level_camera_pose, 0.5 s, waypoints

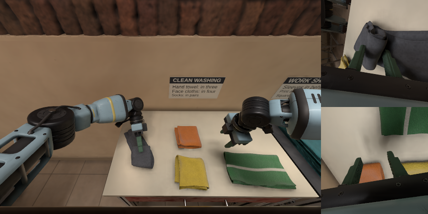R 286 472 292, 0 99 17, 0 17 -99, 55. L -96 553 290, 16 71 -69, -16 71 69, 40. Base. Head 0 44. Camera 1411, 0 69 72, 100 0 0
R572618323500599517500517401055 L476638323516571431484571569040 B500500500 E500500

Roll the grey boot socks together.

L476633323512582444482557580040
